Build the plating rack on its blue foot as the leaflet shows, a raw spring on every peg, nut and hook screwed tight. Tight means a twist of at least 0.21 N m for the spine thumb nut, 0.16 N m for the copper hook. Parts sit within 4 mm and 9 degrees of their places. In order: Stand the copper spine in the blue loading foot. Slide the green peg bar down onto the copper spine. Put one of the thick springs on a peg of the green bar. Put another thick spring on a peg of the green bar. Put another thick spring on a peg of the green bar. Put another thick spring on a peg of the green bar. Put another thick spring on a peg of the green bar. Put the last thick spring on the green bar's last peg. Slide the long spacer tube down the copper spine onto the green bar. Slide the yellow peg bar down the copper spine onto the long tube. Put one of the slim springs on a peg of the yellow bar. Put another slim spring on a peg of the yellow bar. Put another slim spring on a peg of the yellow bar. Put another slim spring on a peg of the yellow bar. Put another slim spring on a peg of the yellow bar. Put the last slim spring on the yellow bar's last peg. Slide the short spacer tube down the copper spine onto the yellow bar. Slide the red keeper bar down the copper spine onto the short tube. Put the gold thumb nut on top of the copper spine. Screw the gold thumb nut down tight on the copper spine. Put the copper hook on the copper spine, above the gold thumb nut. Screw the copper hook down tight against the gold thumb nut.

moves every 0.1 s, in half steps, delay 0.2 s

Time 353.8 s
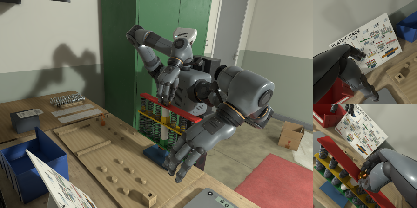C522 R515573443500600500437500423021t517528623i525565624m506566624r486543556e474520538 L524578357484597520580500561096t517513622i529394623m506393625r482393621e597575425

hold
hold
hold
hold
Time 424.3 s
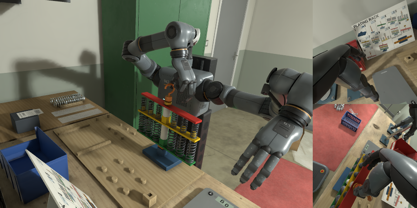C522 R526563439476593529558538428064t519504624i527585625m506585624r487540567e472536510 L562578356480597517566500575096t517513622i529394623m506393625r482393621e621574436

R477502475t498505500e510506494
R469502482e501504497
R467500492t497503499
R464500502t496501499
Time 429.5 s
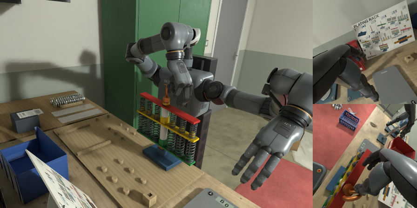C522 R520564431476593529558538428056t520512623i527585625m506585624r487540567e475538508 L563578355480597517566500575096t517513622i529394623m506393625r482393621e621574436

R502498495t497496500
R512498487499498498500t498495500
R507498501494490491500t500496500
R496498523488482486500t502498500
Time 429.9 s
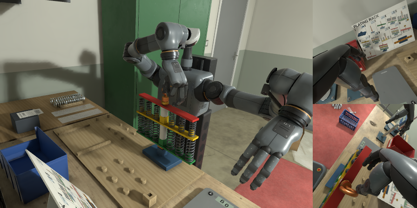C522 R517564432476593529558538428056t516513623i527585625m506585624r487540567e474538508 L562578355480597517566500575096t517513622i529394623m506393625r482393621e621574436

R487496538484478481500
R485496543484478481500t503499500
R489496541484478481500
R492496538484478481500t503499500e436526539
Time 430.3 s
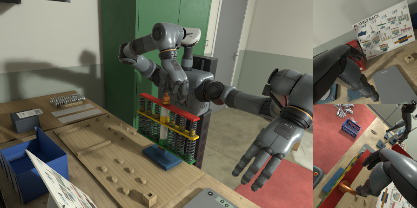C522 R518564434482597519569526433059t514509623i527585625m506585624r487540567e464541512 L562578355480597517566500575096t517513622i529394623m506393625r482393621e621574436

R491496536484478481500t502498500
R490498534485480480500t502498500
R492498523490488487500t502499500
Rt500500501
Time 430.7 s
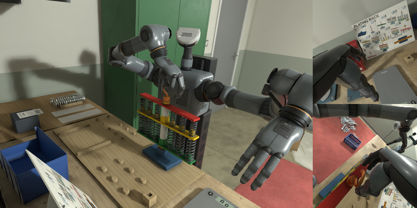C522 R516563442494600504583507444060t516509623i527585625m506585624r487540567e450547520 L562578355480597517566500575096t517513622i529394623m506393625r482393621e621574436

Rt499501500
R504500498
hold
hold
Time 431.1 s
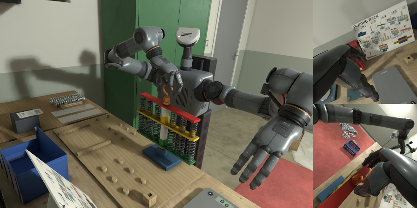C522 R515563444500600499586500449061t518508624i527585625m506585624r487540567e446550522 L562578356480597517566500575096t517513622i529394623m506393625r482393621e621574436

hold
hold
hold
R501500497500514500500
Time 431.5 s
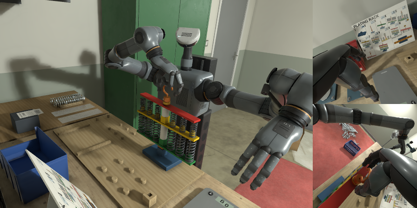C522 R515563444500600500586500448060t517509624i527585625m506585624r487540567e446550522 L562578356480597517566500575096t517513622i529394623m506393625r482393621e621574436

R499502498500530500500
R499502503500536500500
R501502502500536500500
R502502499500536500500
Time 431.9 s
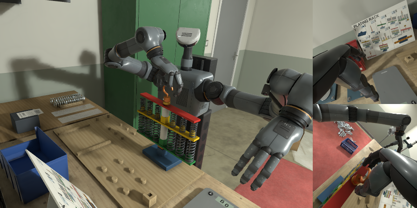C522 R515563444500600500579500439060t517509623i527585625m506585624r487540567e445549524 L562578355480597517566500575096t517513622i529394623m506393625r482393621e621574436

R501500497500536500500e499472520
R499502498500536500500
R500502500498536501500
R501502502498536501500
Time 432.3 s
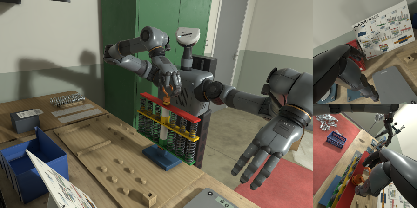C522 R515563444500600500560500420060t517509623i527585625m506585624r487540567e444544528 L562578355480597517566500575096t517513622i529394623m506393625r482393621e621574436

R500500500500532500500
R499502498500520500500
hold
R500500500
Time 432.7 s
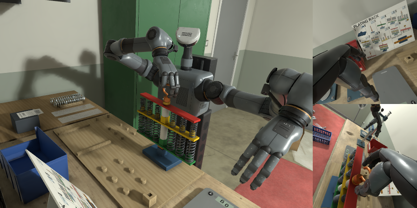C522 R515564444500600500536500407060t517509623i527585625m506585624r487540567e445539531 L562578356480597517566500575096t517513622i529394623m506393625r482393621e621574436

hold
R501504502t500503500i500497500m500497500
R501524502501502502500t500505500i499495500m500495500
R499540503501504502500t500505500i499495500
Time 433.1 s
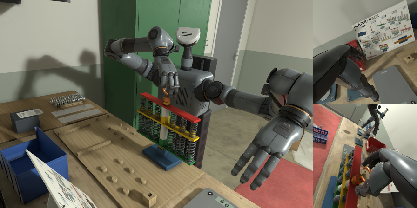C522 R515564443500600499533499406060t517509623i527585625m506585624r487540567e445539531 L562578355480597517566500575096t517513622i529394623m506393625r482393621e621574436

R499530503502504499500t500505500i500495500m500495500
Rt500504500i500495500m500495500
Rt500504500i500495500m500495500
R500500500500502500500t500504500i500495500m500495500
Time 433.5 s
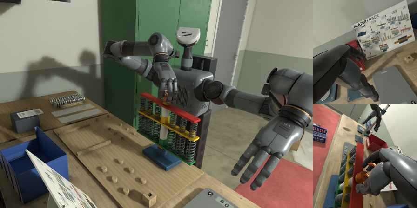C522 R515570444499600500531500405048t517514624i526579625m506579624r487540567e444541531 L562578355480597517566500575096t517513622i529394623m506393625r482393621e621574436

R500500500500504500500t500504500i500495500m500495500
R500500500500504500500t500504500i500495500m500495500
R500498500500504500500t500504500i500495500m500495500
R500498500500504500500t500504500i500495500m500495500
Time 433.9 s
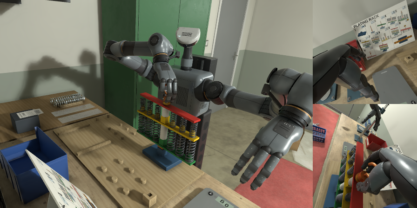C522 R515570444499600500529500404037t517519624i526573625m506572624r487540567e444540531 L562578355480597517566500575096t517513622i529394623m506393625r482393621e621574436

R500500500500504500500t500504500i500495500m500495500
R501500502500504500500t500504500i500495500m500495500e504490505
R501500502500504500500t500504500i500495500m500495500
R500500500500504500500t500504500i500495500m500495500
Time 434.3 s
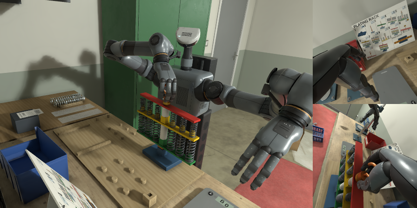C522 R515570444500600501526501403026t517524624i525567625m506566624r487540567e445540531 L562578355480597517566500575096t517513622i529394623m506393625r482393621e621574436

R500500500500504500500t500501500i500499500m500499500
R500500500500504500500t501512497i500495498m500495498r500500499
R500500500500504500500t502525492i499490496m500490495r500500497
Rt503533488i499485495m500486493
